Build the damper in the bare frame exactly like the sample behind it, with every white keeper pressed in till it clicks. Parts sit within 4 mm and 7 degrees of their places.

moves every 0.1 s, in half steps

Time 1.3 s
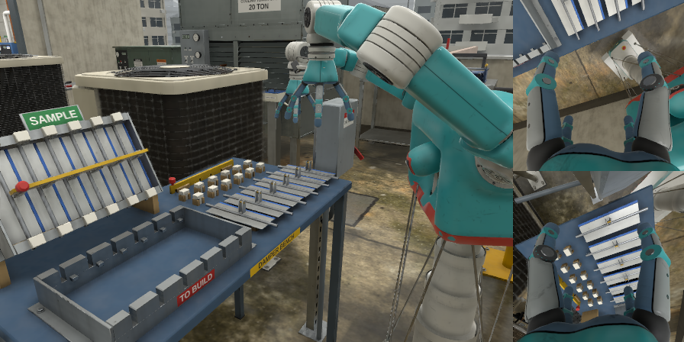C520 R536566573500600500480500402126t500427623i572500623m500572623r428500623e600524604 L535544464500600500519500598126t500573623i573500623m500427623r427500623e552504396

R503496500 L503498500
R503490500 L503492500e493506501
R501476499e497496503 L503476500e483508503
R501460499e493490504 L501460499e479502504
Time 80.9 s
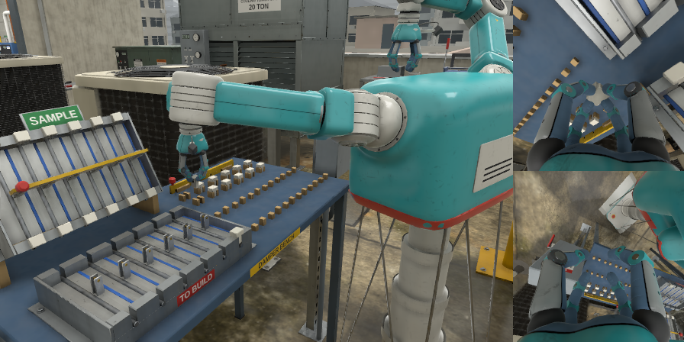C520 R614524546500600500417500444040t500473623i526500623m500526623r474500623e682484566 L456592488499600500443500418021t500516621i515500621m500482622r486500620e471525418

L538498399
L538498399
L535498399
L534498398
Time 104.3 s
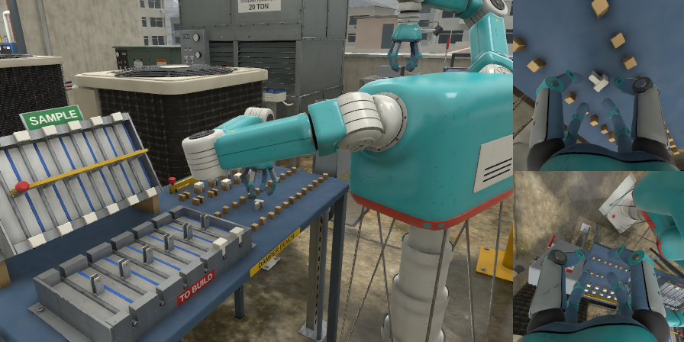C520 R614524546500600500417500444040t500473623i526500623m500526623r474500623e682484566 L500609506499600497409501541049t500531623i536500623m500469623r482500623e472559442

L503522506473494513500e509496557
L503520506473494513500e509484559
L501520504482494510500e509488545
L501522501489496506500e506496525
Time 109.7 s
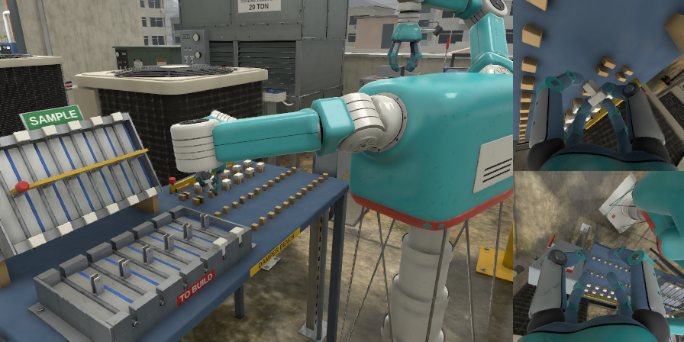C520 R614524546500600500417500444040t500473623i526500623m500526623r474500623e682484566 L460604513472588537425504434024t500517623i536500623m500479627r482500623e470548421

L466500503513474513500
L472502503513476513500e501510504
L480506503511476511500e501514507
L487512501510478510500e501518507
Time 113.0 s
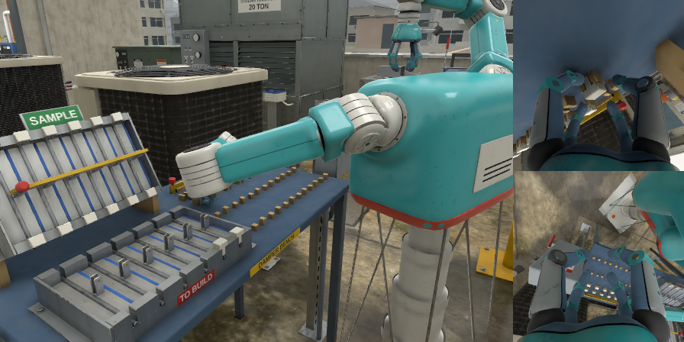C520 R614524546500600500417500444040t500473623i526500623m500526623r474500623e682484566 L453613513451579538442504418056t500535623i536500623m500466623r469500623e472561422

L501486499497500494500
L501486499491500489500r496500500
L501484499486500483500
L501482501483500477500
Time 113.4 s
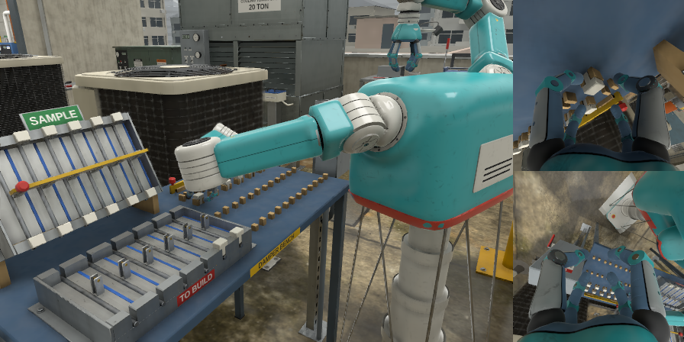C520 R614524546500600500417500444040t500473623i526500623m500526623r474500623e682484566 L453611513459586532443503418060t500536623i537500623m500463623r463500623e471558424

L500480500480502475500
L500480500479502473500
L500484503479500473500
L497490506479500473500
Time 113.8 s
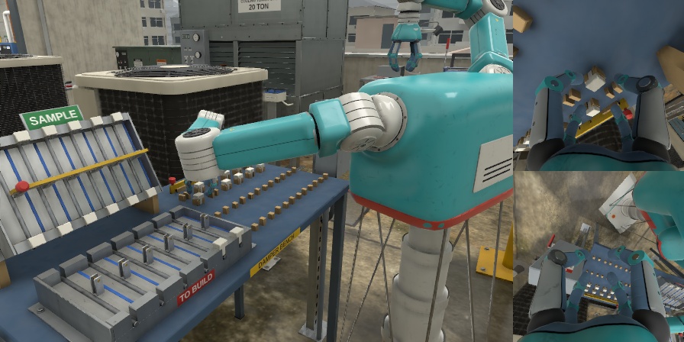C520 R614524546500600500417500444040t500473623i526500623m500526623r474500623e682484566 L453608513476595519443502418060t500536623i537500623m500463623r463500623e470555431

L496498507479502473500
L496502507480502475500
L497502506480500477500
L497502503483500480500
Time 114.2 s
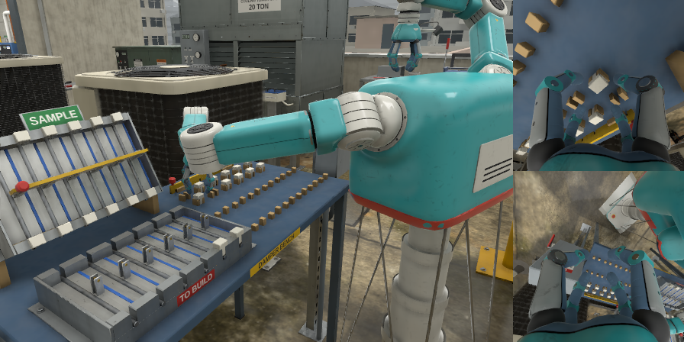C520 R614524546500600500417500444040t500473623i526500623m500526623r474500623e682484566 L453609515497600503443500418060t500536623i537500623m500463623r463500623e471555442

L500500500491500489500
L501498499497500497500
hold
hold
hold
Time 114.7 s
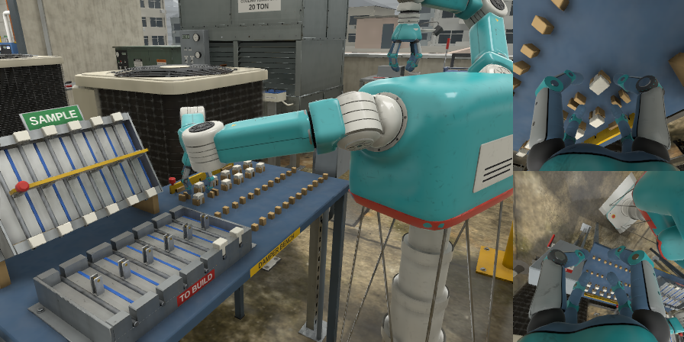C520 R614524546500600500417500444040t500473623i526500623m500526623r474500623e682484566 L453609515500600500442500418060t500536623i537500623m500463623r463500623e471556445

Le496480499
Le493462499
Le493456501
Le496460499
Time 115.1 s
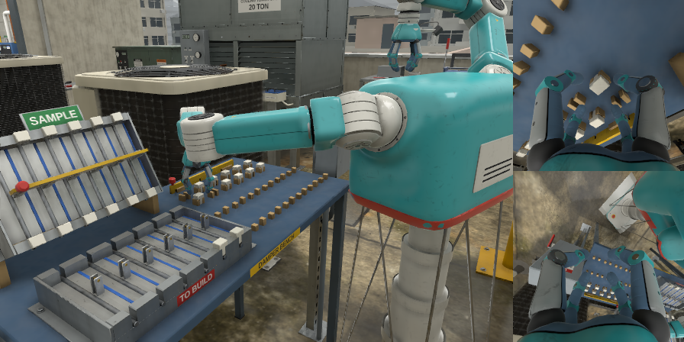C520 R614524546500600500417500444040t500473623i526500623m500526623r474500623e682484566 L453609515500600500442500418060t500536623i537500623m500463623r463500623e470549445

Le497462500
Le499462504
Le500462506
Le500464511
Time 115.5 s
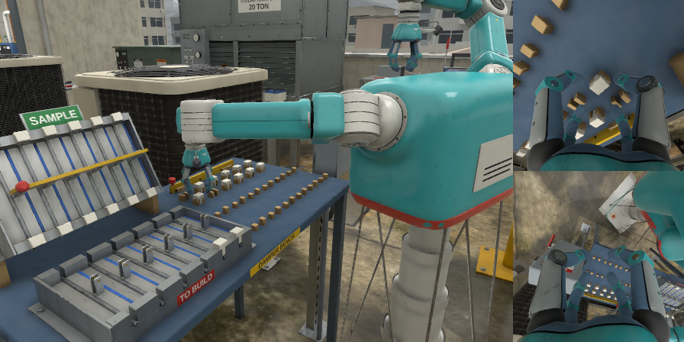C520 R614523546500600500417500444040t500473623i526500623m500526623r474500623e682484566 L453609515500600500442500418060t500536623i537500623m500463623r463500623e470541446

Le501462510
hold
hold
hold
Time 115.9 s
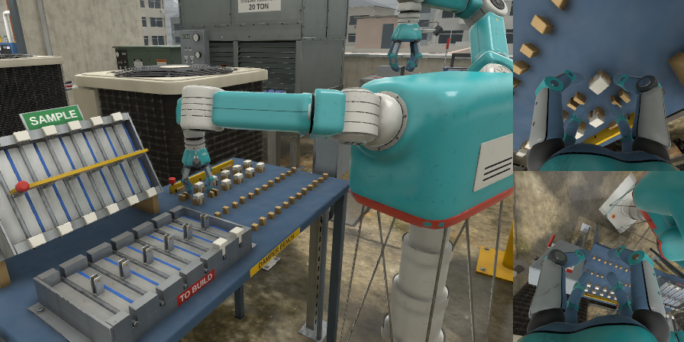C520 R614524546500600500417500444040t500473623i526500623m500526623r474500623e682484566 L453609515500600500442500418060t500536623i537500623m500463623r463500623e470536447

hold
L500514497t500495500i494500500m500505500r505500500e500502503
L499530493500498500500t500488500i487500500m500512500r512500500
L500526494t500488500m500512500r512500500
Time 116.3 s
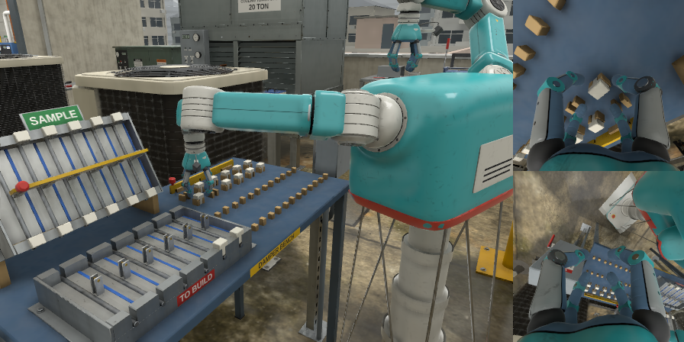C520 R614524546500600500417500444040t500473623i526500623m500526623r474500623e682484566 L453613514500600500443500418051t500531623i532500624m500467623r467500623e470537447

L500510497t500488500i487500500m500512500r512500500
L501502499t500488500i487500500m500512500r512500500
Lt500489500i488500500m500512500r512500500
Lt500495498i491500496m500509497r509500497
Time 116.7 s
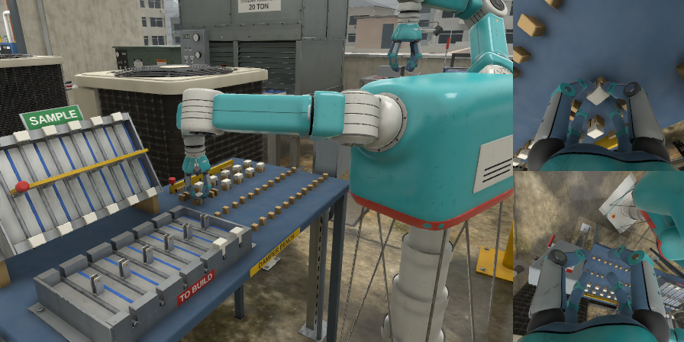C520 R614524546500600500417500444040t500473623i526500623m500526623r474500623e682484566 L453614514500600500443500418026t500518623i519500624m500479624r480500624e470538447

Lt500481488i473500481m500529481r527500482
Lt500469474i460500460m500543459r539500462
L500494500t500465468i458500452m500545450r542500453
L500474500i458500454r541500455
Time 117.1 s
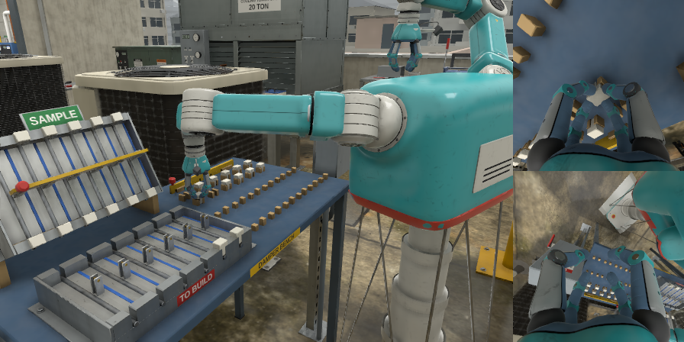C520 R614524546500600500417500444040t500473623i526500623m500526623r474500623e682484566 L453614514500600500443500418021t500516622i514500621m500482622r486500621e470537447

L501450499m500545451r541500456
L501424493t500466470
L503410483
L507418456
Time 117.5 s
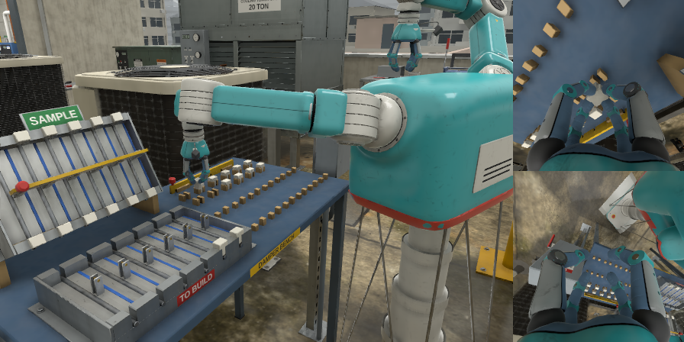C520 R614524546500600500417500444040t500473623i526500623m500526623r474500623e682484566 L453602513500600500443500418021t500516621i514500621m500482622r486500621e470531444

L511440426
L514466407
L517488398
L517498395
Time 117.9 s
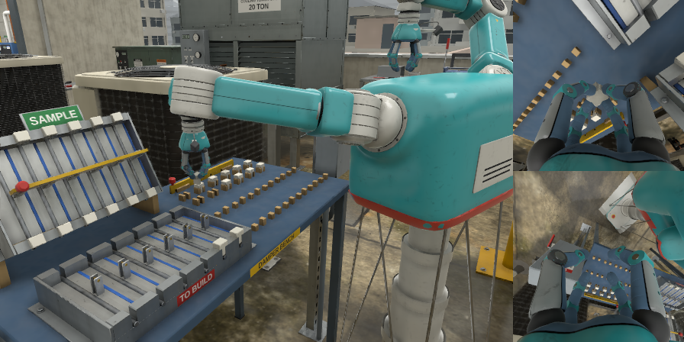C520 R614524546500600500417500444040t500473623i526500623m500526623r474500623e682484566 L455592497500600500443500418021t500516621i514500621m500482622r486500621e471524424

L517498398
L518498397
L517498395
L517498395
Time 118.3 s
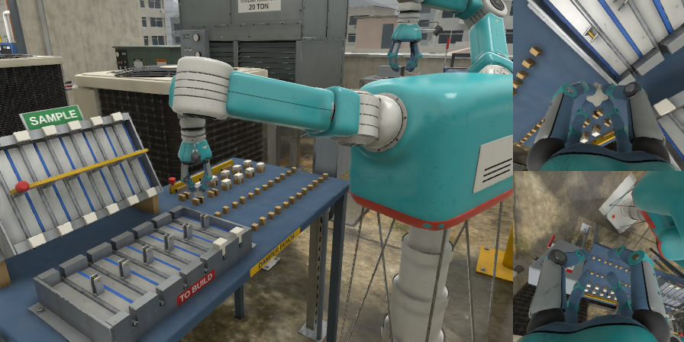C520 R614524546500600500417500444040t500473623i526500623m500526623r474500623e682484566 L459592471500600500443500418021t500516621i514500621m500482622r486500621e477519403

L515498397
L515498397i459500456m500545450r541500457
L515498397
L515498397e566478430
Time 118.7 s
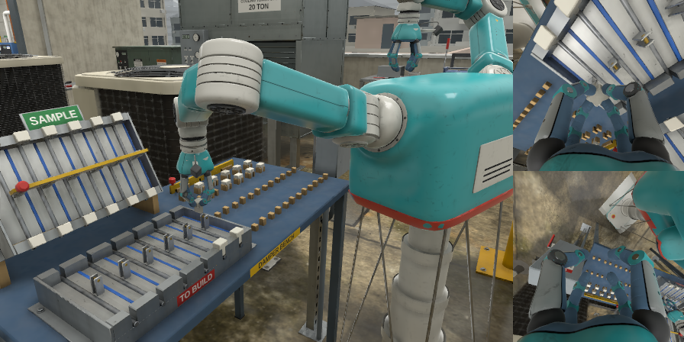C520 R614524546500600500417500444040t500473623i526500623m500526623r474500623e682484566 L462592451500600500443500418021t500516621i514500621m500482622r486500621e490513386

L517498398
L517498398500502500500
L515500397
L515504402
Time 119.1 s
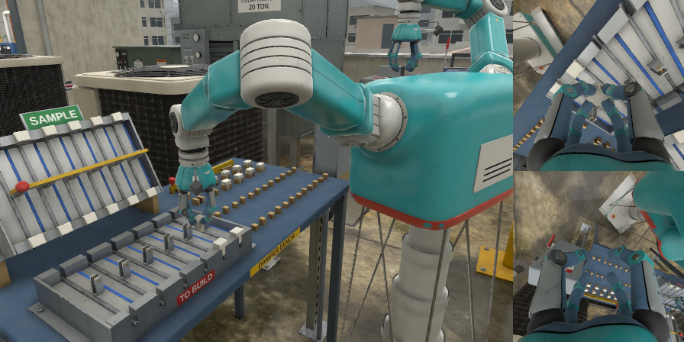C520 R614524546500600500417500444040t500473623i526500623m500526623r474500623e682484566 L466592426500600500442500418021t500516621i514500621m500482622r486500621e506508373

L514510415e559492469
L508520443
L503528475
L501520493
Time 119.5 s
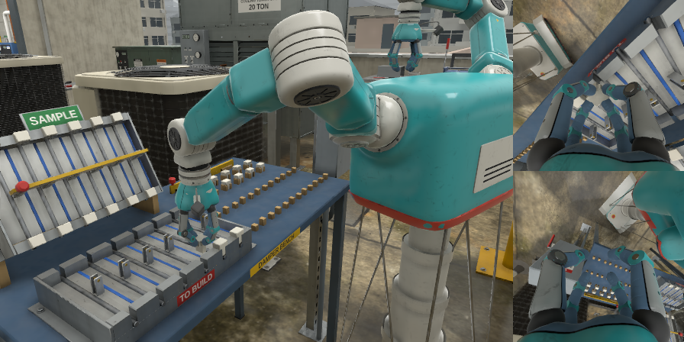C520 R614524546500600500417500444040t500473623i526500623m500526623r474500623e682484566 L469596413500600500442500418021t500516621i514500621m500482622r486500621e514507369

hold
L500498500
hold
Li459500457m500545449r541500458
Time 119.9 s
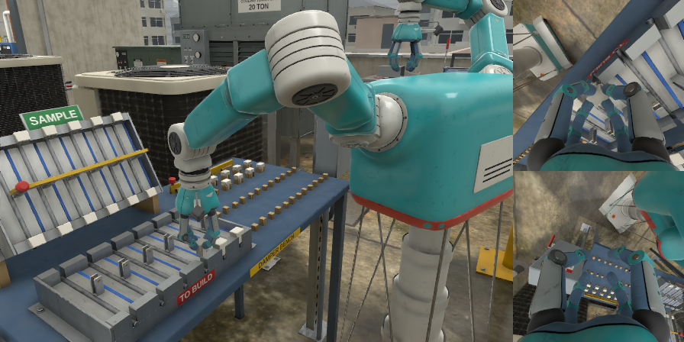C520 R614524546500600500417500444040t500473623i526500623m500526623r474500623e682484566 L469597413500600500442500418021t500516621i514500621m500482622r486500621e513507369

hold
hold
L500498500
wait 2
L501506499
L500514497500498503500
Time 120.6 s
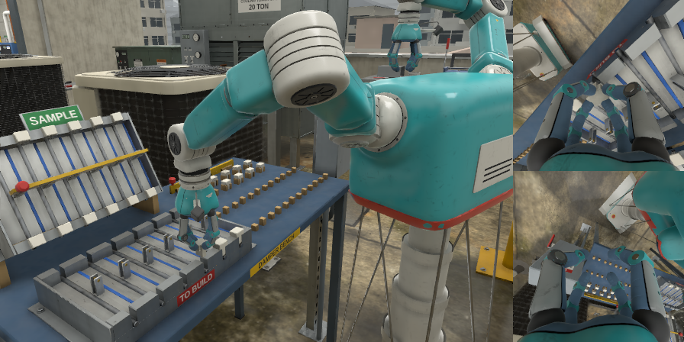C520 R614524546500600500417500444040t500473623i526500623m500526623r474500623e682484566 L468598413500600500442500418021t500516621i514500621m500482622r486500621e513507370

L500518497
L501518499
L503522500
L501528499
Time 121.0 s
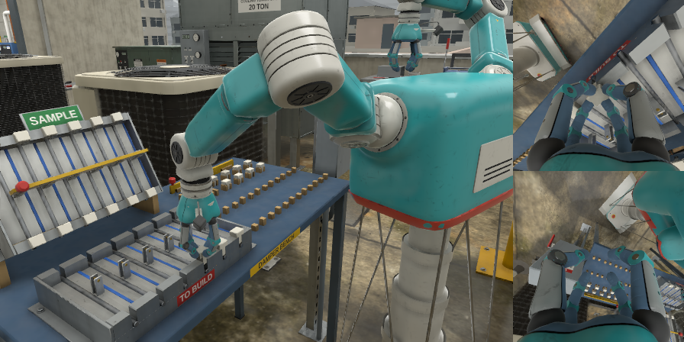C520 R614524546500600500417500444040t500473623i526500623m500526623r474500623e682484566 L469603413499600500443499418021t500516621i514500621m500482622r486500621e511508371

L499526499t500466469i459500458m500545448
L500522500
L500522500t500466470i458500453m500545453r541500455
L499518499
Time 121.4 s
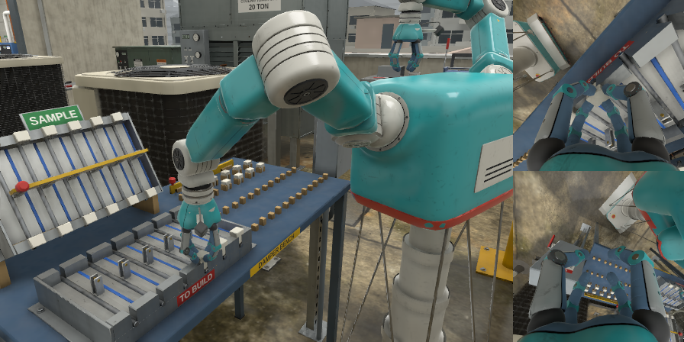C520 R615524546499600500417499444040t500473623i526500623m500526623r474500623e682484566 L469605413498600500443499418020t500516621i514500621m500482621r486500621e509508372

L499506499
L499496499e503508494
L499494499e503506494
hold
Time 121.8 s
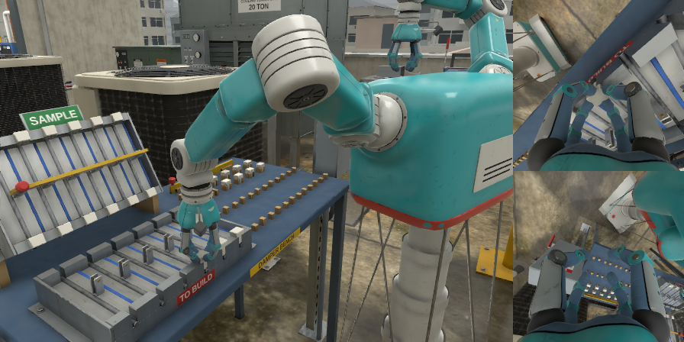C520 R614524546500600500417500444040t500473623i526500623m500526623r474500623e682484566 L469605413500600500443500418021t500516621i514500621m500482622r486500621e510508371

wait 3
Lt500480488i473500481m500529481r527500482
L499498499t500501500i499500500m500501500r501500500
Lt500501500i501500500m500499500r499500500
L500494500t500502500i502500500m500498500r498500500
